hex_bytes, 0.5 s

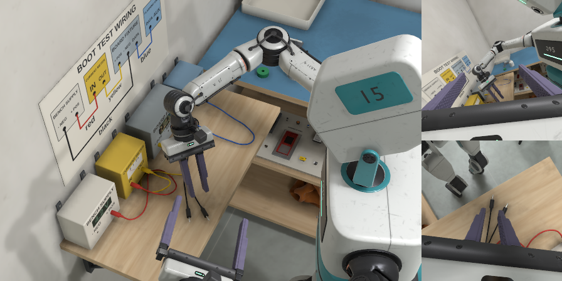R -54 1355 1006, 16 92 -34, -90 0 -44, 30. L -16 1025 697, 17 7 98, 93 32 -19, 128. Camera 1427, -1 75 66, 100 1 0

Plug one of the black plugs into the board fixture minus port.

85E7F79FF8107EC805C4E800800800800800800000
